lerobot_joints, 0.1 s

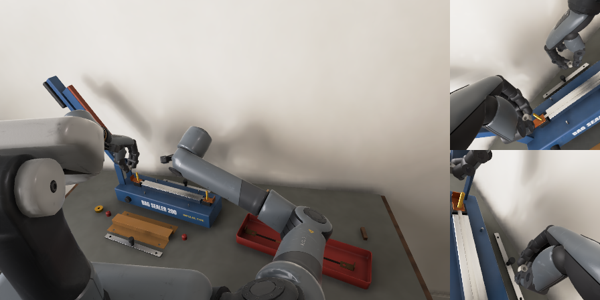R joints 60 33 -52 101 40 -77 47, 632 22 96, 5 2 -100, 92 38 6, 8, tips 17 32 124, 24 57 125, 6 56 125, -13 41 61. L joints 42 66 -28 124 59 -80 40, 577 193 160, 4 2 -100, -96 27 -3, 8, tips 17 -34 123, 25 -59 125, 6 -59 124, -13 -41 61. Torso joints 531. Camera -93 -185 673, 83 9 -55, 10 -99 -2
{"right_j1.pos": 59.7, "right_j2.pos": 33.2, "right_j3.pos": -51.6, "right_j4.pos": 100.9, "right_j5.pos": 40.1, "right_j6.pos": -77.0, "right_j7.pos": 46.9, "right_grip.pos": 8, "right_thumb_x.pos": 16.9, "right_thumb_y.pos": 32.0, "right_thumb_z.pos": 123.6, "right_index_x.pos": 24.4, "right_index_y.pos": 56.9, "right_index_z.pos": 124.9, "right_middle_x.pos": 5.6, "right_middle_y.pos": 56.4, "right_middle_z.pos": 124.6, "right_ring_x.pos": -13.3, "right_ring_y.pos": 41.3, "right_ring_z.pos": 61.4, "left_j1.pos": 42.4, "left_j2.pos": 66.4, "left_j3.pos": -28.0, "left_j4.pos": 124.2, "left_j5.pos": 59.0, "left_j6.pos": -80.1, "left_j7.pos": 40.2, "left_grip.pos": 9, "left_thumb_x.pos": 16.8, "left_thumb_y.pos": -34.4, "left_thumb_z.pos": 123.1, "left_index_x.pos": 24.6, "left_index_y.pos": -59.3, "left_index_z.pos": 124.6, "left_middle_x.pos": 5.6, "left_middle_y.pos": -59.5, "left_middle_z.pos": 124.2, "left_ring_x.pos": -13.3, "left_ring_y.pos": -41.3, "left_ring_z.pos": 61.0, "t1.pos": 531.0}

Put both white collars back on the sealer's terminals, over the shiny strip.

{"right_j1.pos": 58.3, "right_j2.pos": 35.0, "right_j3.pos": -50.3, "right_j4.pos": 108.3, "right_j5.pos": 36.7, "right_j6.pos": -86.5, "right_j7.pos": 57.3, "right_grip.pos": 0, "right_thumb_x.pos": 16.9, "right_thumb_y.pos": 38.0, "right_thumb_z.pos": 122.6, "right_index_x.pos": 24.4, "right_index_y.pos": 54.3, "right_index_z.pos": 124.2, "right_middle_x.pos": 5.6, "right_middle_y.pos": 54.7, "right_middle_z.pos": 123.9, "right_ring_x.pos": -13.3, "right_ring_y.pos": 41.3, "right_ring_z.pos": 60.4, "left_j1.pos": 43.9, "left_j2.pos": 63.6, "left_j3.pos": -30.6, "left_j4.pos": 120.1, "left_j5.pos": 58.2, "left_j6.pos": -77.2, "left_j7.pos": 35.0, "left_grip.pos": 0, "left_thumb_x.pos": 17.1, "left_thumb_y.pos": -37.7, "left_thumb_z.pos": 121.8, "left_index_x.pos": 24.6, "left_index_y.pos": -56.3, "left_index_z.pos": 123.6, "left_middle_x.pos": 5.6, "left_middle_y.pos": -57.2, "left_middle_z.pos": 124.1, "left_ring_x.pos": -13.4, "left_ring_y.pos": -41.1, "left_ring_z.pos": 60.4, "t1.pos": 531.0}
